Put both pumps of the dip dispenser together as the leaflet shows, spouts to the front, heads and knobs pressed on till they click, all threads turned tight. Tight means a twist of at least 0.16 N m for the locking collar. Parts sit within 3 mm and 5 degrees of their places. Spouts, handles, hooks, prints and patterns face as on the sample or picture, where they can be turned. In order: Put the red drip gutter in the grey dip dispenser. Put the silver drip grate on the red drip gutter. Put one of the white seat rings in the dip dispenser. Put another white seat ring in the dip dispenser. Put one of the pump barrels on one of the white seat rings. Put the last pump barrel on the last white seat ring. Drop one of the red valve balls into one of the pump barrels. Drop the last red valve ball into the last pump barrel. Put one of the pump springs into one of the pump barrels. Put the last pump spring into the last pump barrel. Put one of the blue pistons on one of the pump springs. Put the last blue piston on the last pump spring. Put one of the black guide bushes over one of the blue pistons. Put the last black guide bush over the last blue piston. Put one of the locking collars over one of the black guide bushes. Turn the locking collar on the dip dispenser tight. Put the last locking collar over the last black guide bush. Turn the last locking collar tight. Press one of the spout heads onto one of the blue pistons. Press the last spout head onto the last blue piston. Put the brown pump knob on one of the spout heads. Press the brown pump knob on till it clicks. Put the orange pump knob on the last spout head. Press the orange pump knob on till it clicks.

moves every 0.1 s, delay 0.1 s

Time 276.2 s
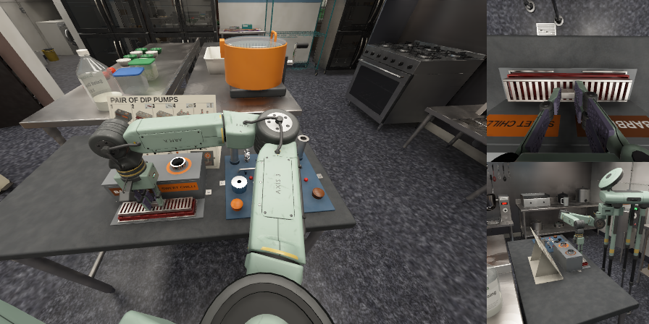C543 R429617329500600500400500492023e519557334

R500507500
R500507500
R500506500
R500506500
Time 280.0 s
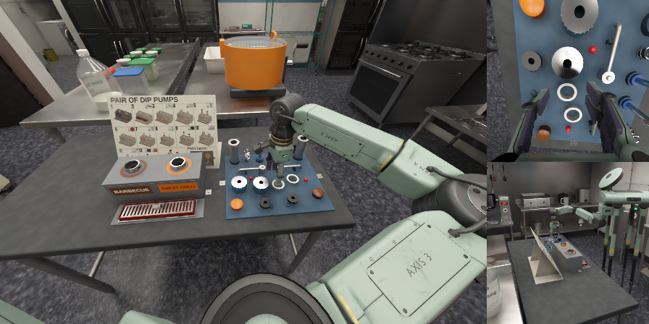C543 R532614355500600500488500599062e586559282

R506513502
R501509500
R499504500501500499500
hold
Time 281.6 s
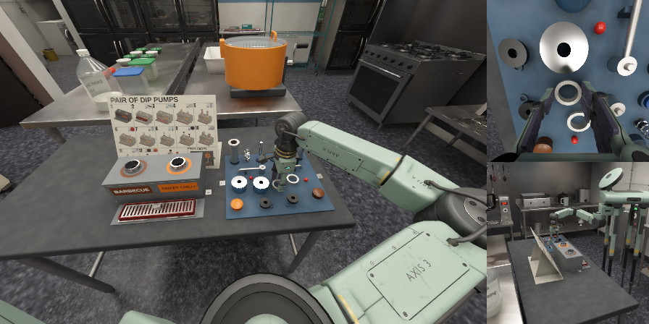C543 R534624354501600500492500600045e587563281

hold
hold
hold
R500499500
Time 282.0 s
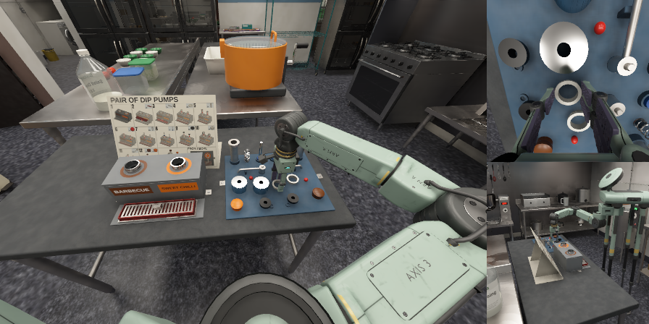C543 R534624354501600500492500600045e587563281

R500491500
R499480500
R492464500
R482453500
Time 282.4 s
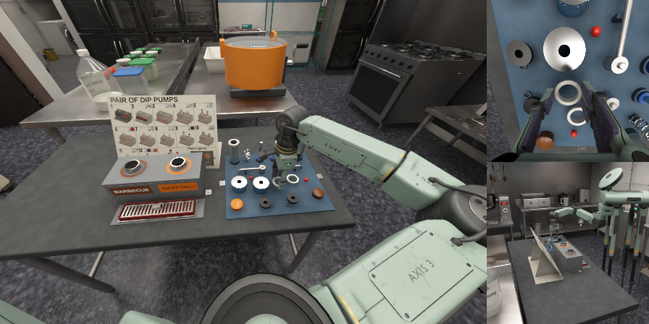C543 R532613354500600501492500600045e586559281

R467453500
R454459499
R444467499
R441474499
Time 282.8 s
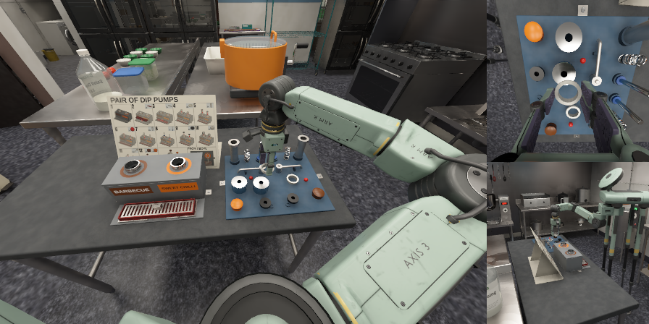C543 R512596354501600500492500600045e578548290

R438478499
R439483498500500501500
R438485498e465494535
R436487498e460499538
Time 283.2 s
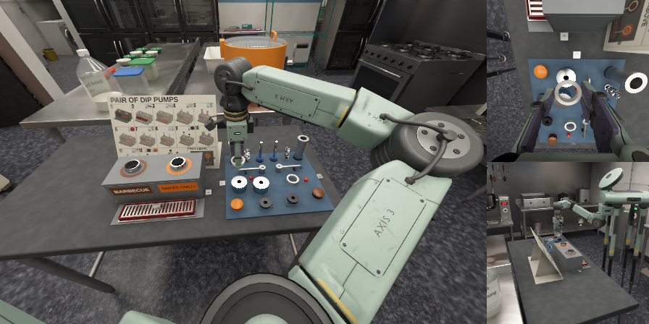C543 R486589354501600500492500600045e564542305

R437489499e456496534
R437491499
R437492499
R435493498e447503529
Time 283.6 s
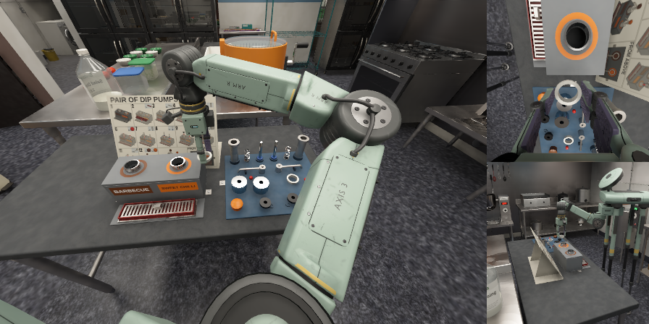C543 R459585353501600500492500600045e544539318

R435495498e446508527
R435497499
R436498499
R435499499
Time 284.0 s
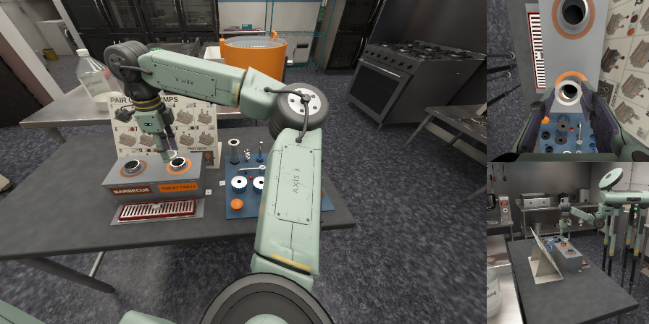C543 R435584353501600499492501600045e520540328

R436502499
R443504499
R457507500
R472510501
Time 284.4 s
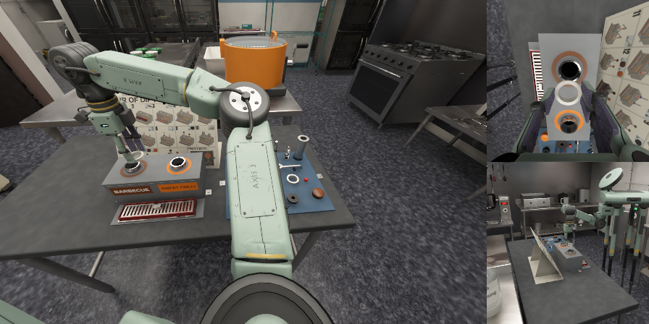C543 R411585352501600500492500600045e496541329

R487512501
R497511501
hold
R501502501
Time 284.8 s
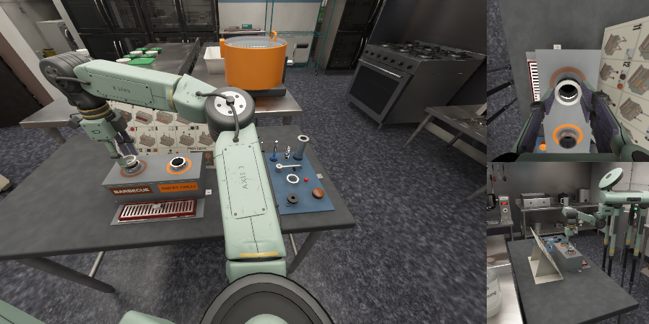C543 R408589353500600500492500600045e494543330

hold
hold
R500503500
R500507500
R500508500
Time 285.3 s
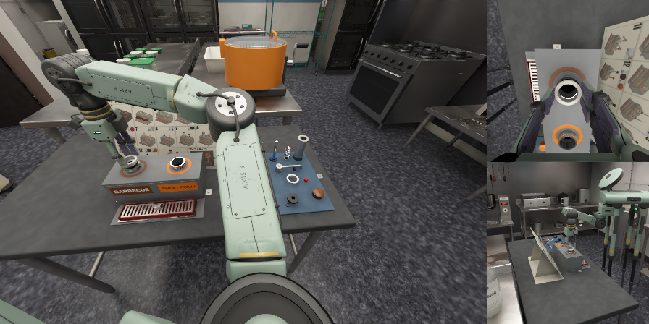C543 R408590353500600500492500600045e494544330

R500507500
R500506499
R500506500
hold
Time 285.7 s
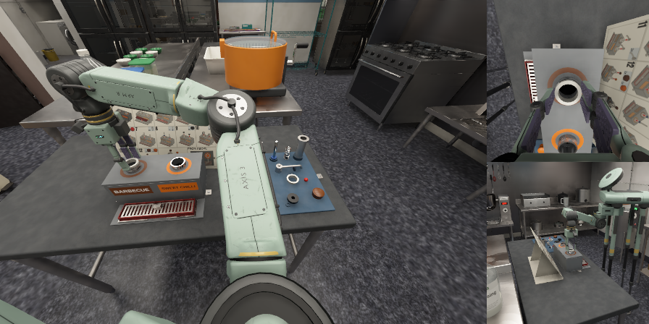C543 R408593353500600500492500600045e494545331

hold
R500501500500500500513
hold
R500501500
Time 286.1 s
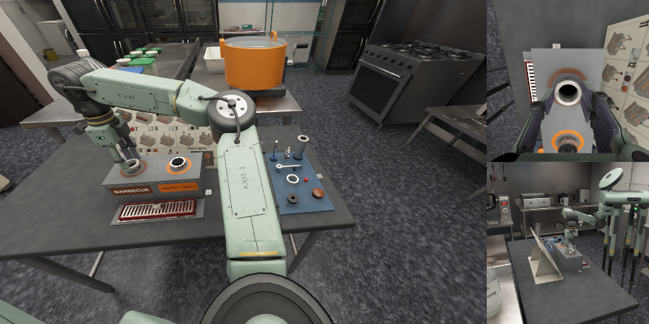C543 R408593353500600500492500600048e495545331

hold
R500499500
R501492500
R505484500
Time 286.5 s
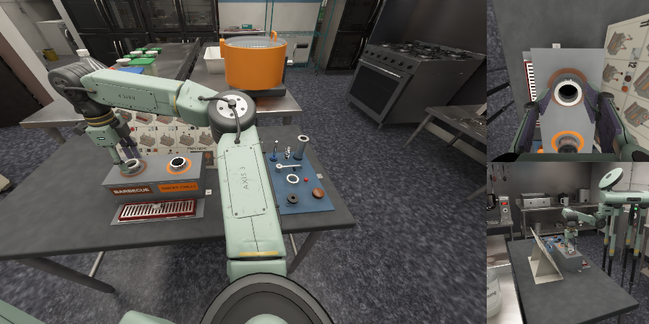C543 R408593353500600500492500600058e495545330

R521481501
R539484503500500500504
R552490505
R560496505
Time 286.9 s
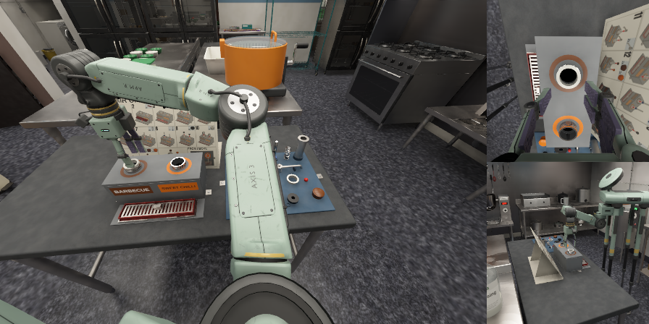C543 R422586353500600501492499600062e508541329

R562501504
R563504504
R564507505
R564508505
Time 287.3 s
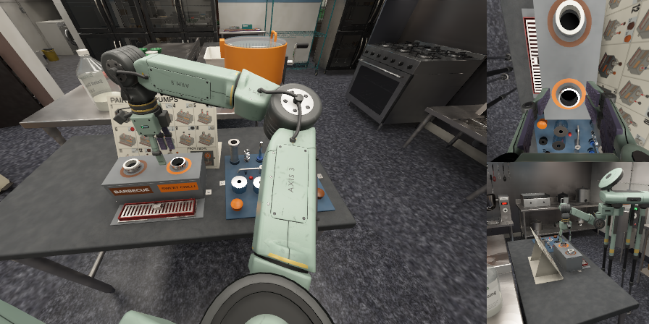C543 R445587355500600501492499600062e533542325

R563509504
R564510504
R562511504
R563512505
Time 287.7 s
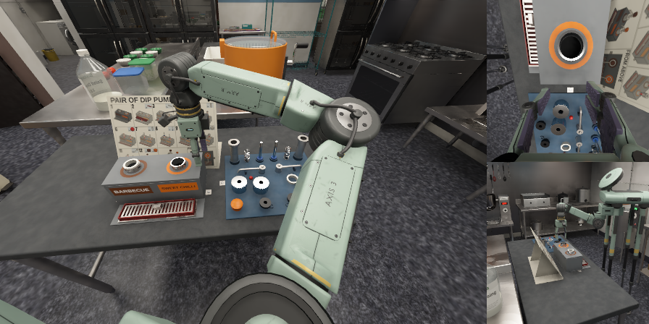C543 R472590356500600501492499600062e555546316

R561512505
R561513504
R562514504
R562515504
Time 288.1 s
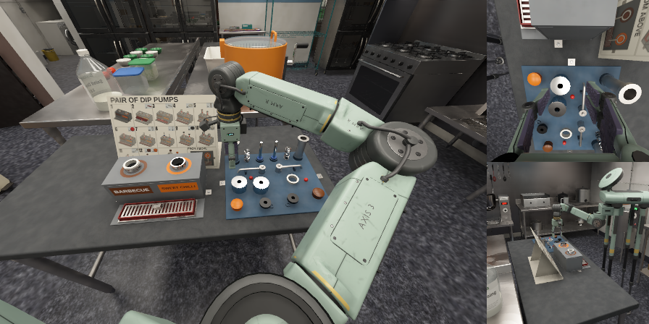C543 R497596358499600501492499600062e571553303

R562516505e528512469
R560517505e523502467
R560519505e521502467
R559520504
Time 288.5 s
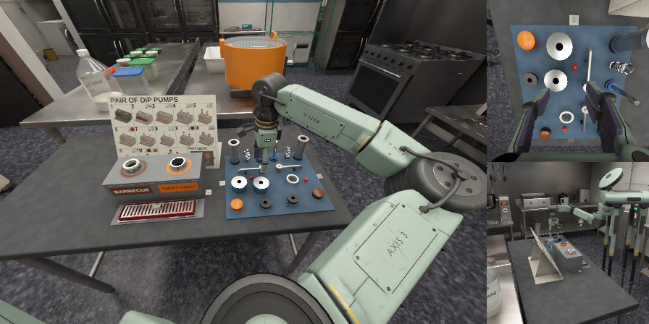C543 R527604360500600500492500600062e582556289

R555523503
R552525504
R536524503
R522521502
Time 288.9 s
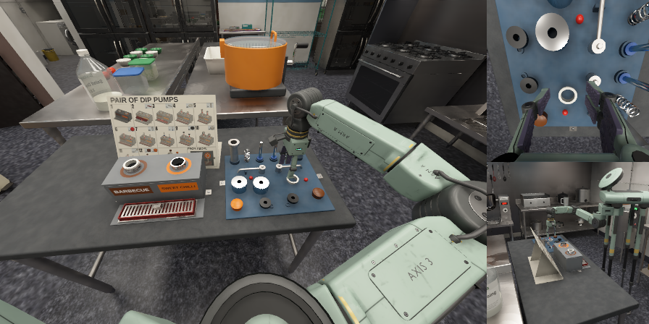C543 R547614361499600500492500600062e587562280

R509517500
R503512500
R499506500
R499502500
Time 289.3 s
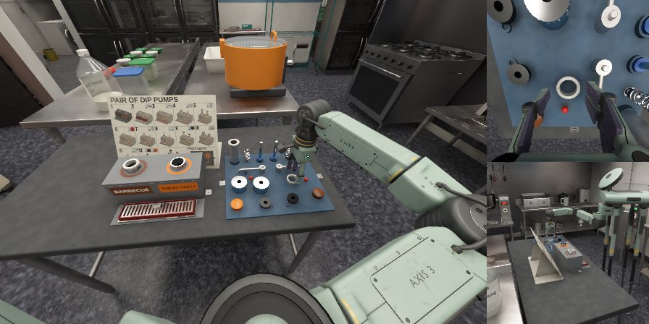C543 R550619361500600500492500600062e588565279

hold
hold
R500505500
R500510500
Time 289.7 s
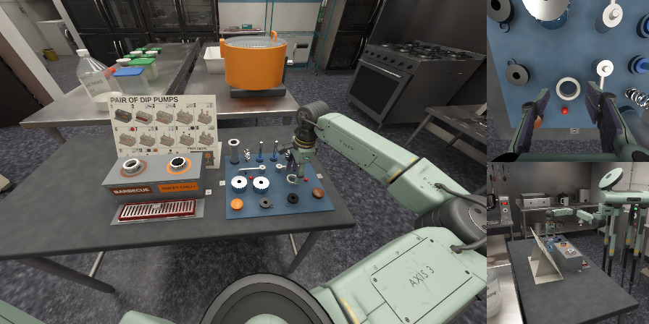C543 R550621361500600500492500600062e588566279

R500512500
R500509500500500500475
R500505500
hold
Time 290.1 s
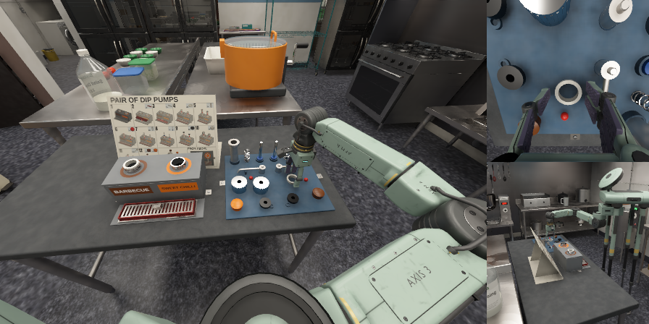C543 R550624361500600500492500600057e589567279

hold
hold
hold
hold
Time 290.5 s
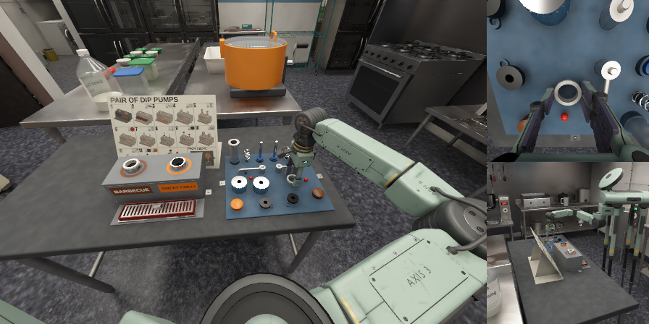C543 R550624361500600500492500600045e589567279

hold
hold
hold
R500498500500500500490
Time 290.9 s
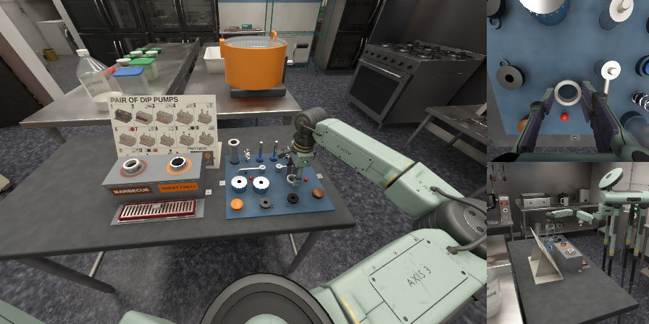C543 R550624361500600500492500600045e589567279

R500491500
R498483500
R492473500
R483465499
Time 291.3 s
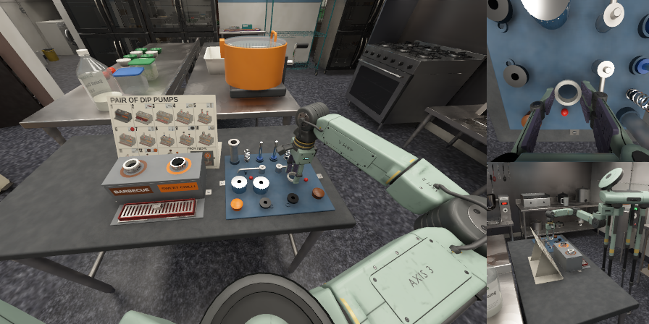C543 R548615361500600501492499600045e588564280

R468465498
R455468497
R446472497
R444477497
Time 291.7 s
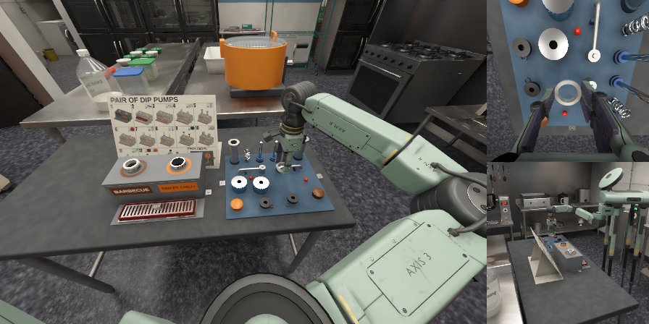C543 R532603360500600500492500600045e583555287

R442479497
R442481496
R442483496
R440484496
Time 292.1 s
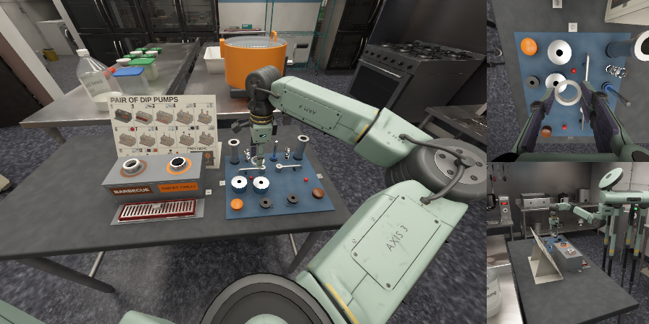C543 R507595359501600500492500600045e573548299

R440485497
R440486497
R442488497
R441489496
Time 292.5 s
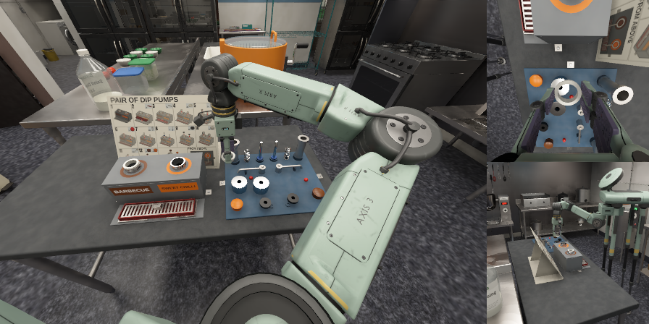C543 R479589358501600500492500600045e558542311

R441490496
R440491496
R444494497e456507526
R448497497e458512524
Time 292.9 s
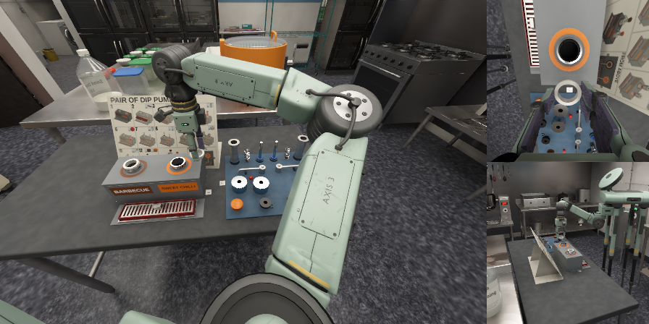C543 R457585356501600500492500600045e539540322

R461503498
R477507499
R490509499500500501500
R497509500
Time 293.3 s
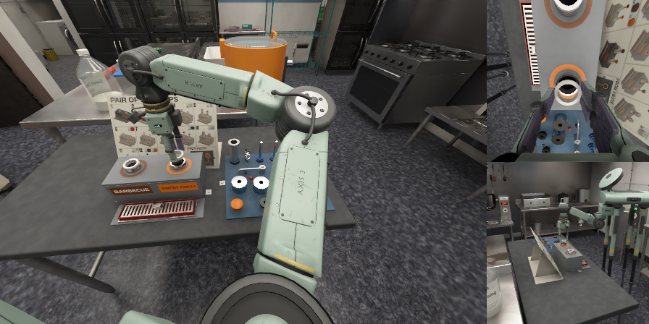C543 R445588356500600500492500600045e529542326

R500506500
R501502500
hold
hold
R500504500
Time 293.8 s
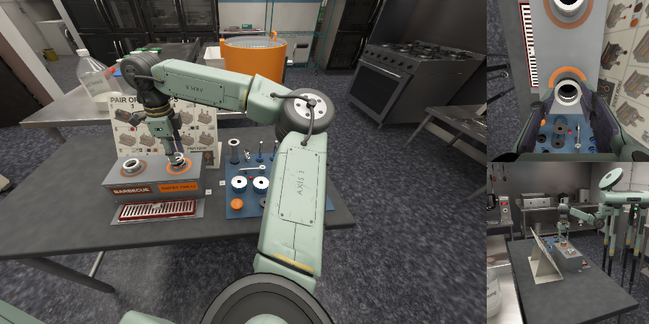C543 R445589356500600500492500600045e530543327

R501507500
R501508500
R500507500
R500506500
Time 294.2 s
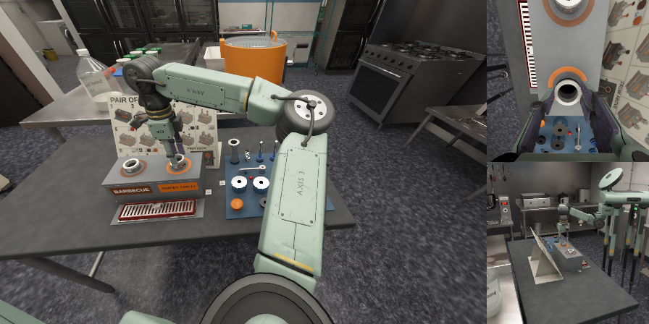C543 R446592356500600500492500600045e530544327

R500508500
hold
hold
hold
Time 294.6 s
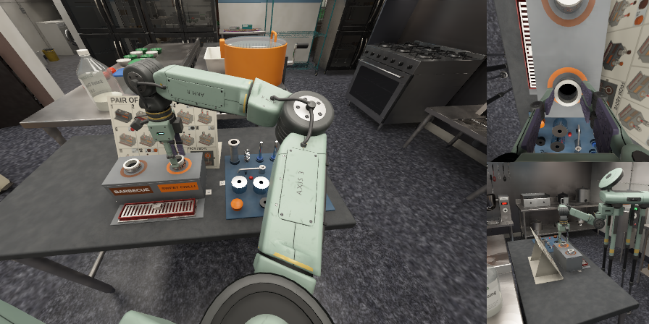C543 R445592356500600500492500600045e530544327

hold
R501500500
R501496500
R501491500
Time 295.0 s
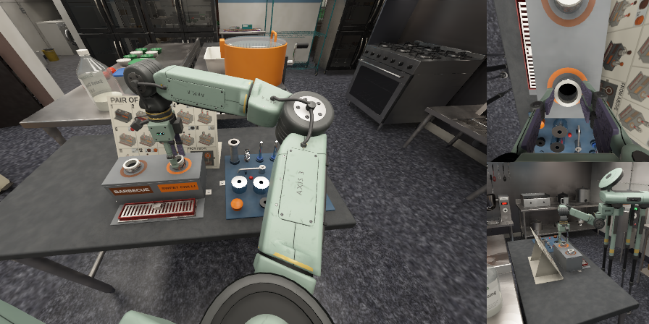C543 R445592356500600500492500600044e530544327

R501489500
R500493500
hold
hold
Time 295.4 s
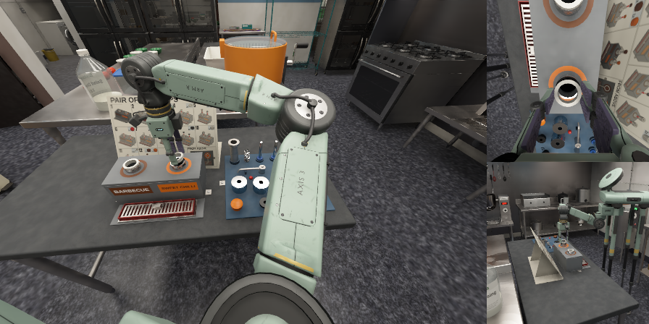C543 R446589356500600500492500600044e530543326

R500498500500500502500
R500497500500500505500
R500500500500500506500
R500503500500500505500
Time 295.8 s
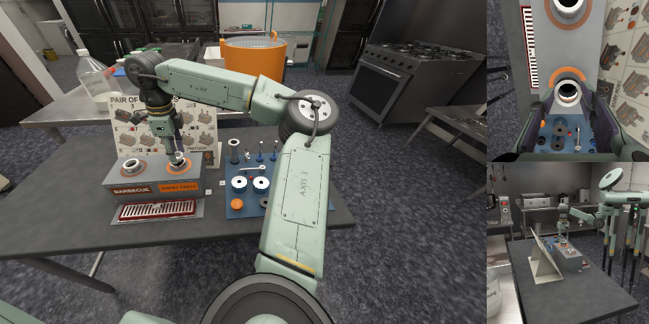C543 R446589356495600500492499600044e533544326

R500503500
hold
hold
R501504500500500503500
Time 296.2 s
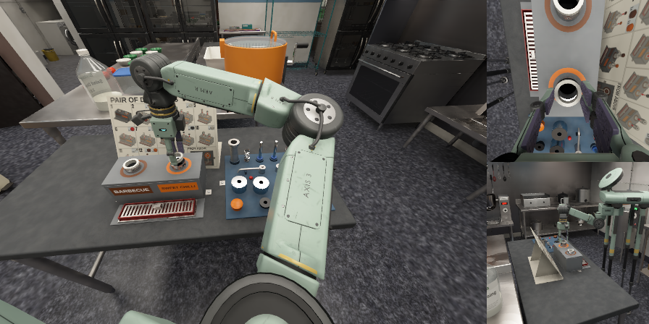C543 R446589356492600500492499600044e534545326

R501507501500500506500
R501508501
R500507500
R500507499
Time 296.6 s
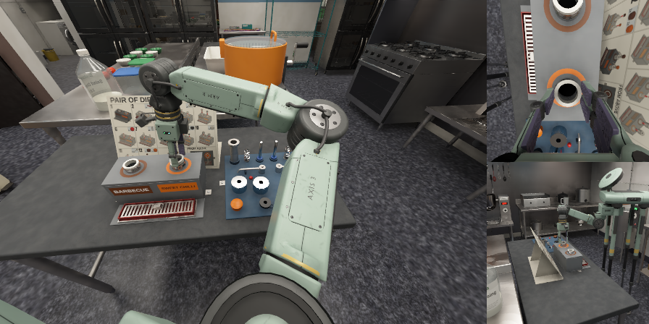C543 R446592356487599501492498600044e537548326

R500508500
R500509500
hold
hold
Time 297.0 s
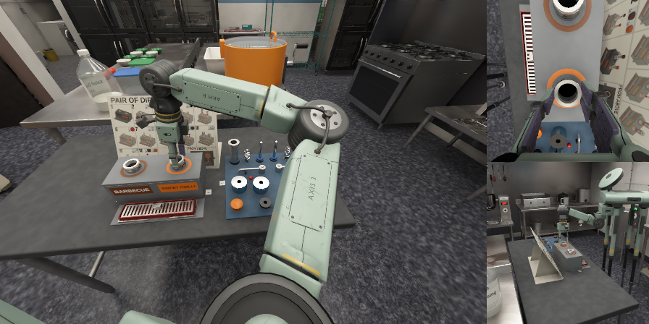C543 R446593356487599501492498600045e538548326

hold
R500501500
R500496500
R501492500
R501490500
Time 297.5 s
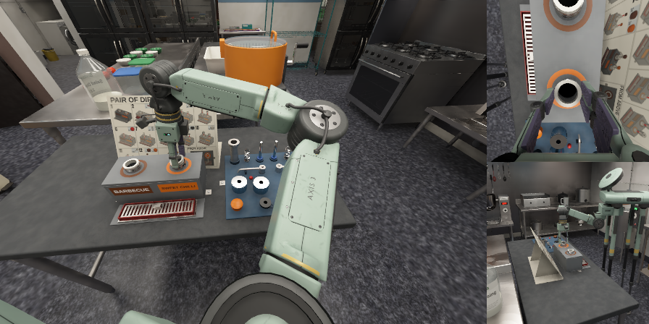C543 R446591356487599500492499600044e537548326

R500493500
hold
hold
hold
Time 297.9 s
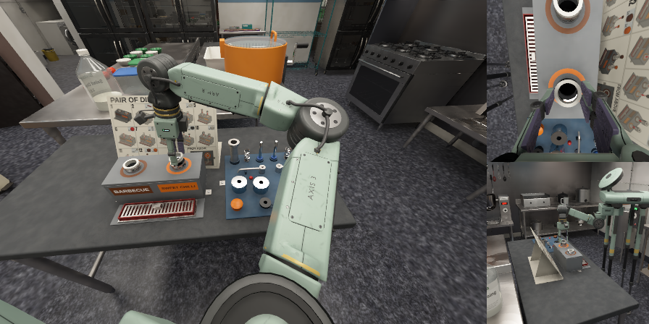C543 R446590356487599500492499600044e537547326

R500504500499500503500
R500507500499500505500
R500508500499500504500
R500507500
R500507500
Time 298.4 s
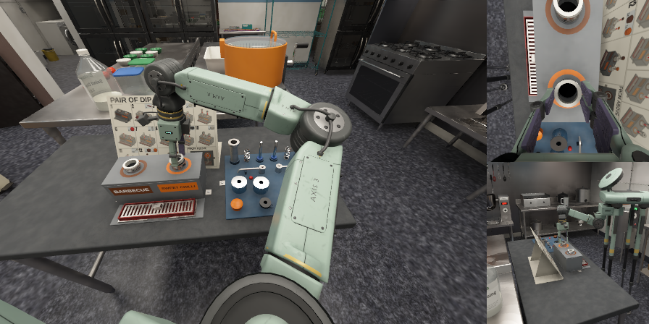C543 R446592356482598499492500600044e540550326

R500507500
hold
hold
R500500500
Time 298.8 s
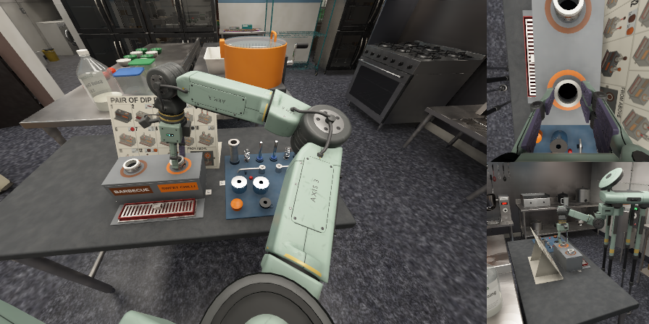C543 R446593356482598499492499600044e540551326

R500496500
R500491500
R500490500
R500494500
